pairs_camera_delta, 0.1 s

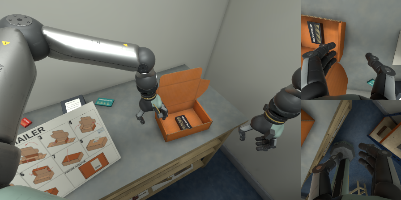R 405 162 589, -1 70 71, 92 29 -27, 40, tips 0 -30 145, 23 28 146, 0 28 146, -23 28 146. L 9 80 675, 10 66 75, -92 35 -18, 77, tips 0 48 145, 23 -46 147, 0 -46 147, -23 -47 147. Base. Camera 687, 0 -68 -73

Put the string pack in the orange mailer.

R: position x=+0 y=+0 z=+0 rotation rx=+0.0 ry=+0.0 rz=-0.1 grip=+1 index index_x=+0 index_y=+0 index_z=+0 middle middle_x=+0 middle_y=+0 middle_z=+0 ring ring_x=+0 ring_y=+0 ring_z=+0 | L: position x=-53 y=+7 z=-3 rotation rx=-2.1 ry=-3.6 rz=-4.9 grip=+1 thumb thumb_x=+0 thumb_y=+0 thumb_z=+0 index index_x=+0 index_y=+0 index_z=+0 middle middle_x=+0 middle_y=+0 middle_z=+0 ring ring_x=+0 ring_y=+0 ring_z=+0 | base forward=+0 left=+0 turn_left=+0.0
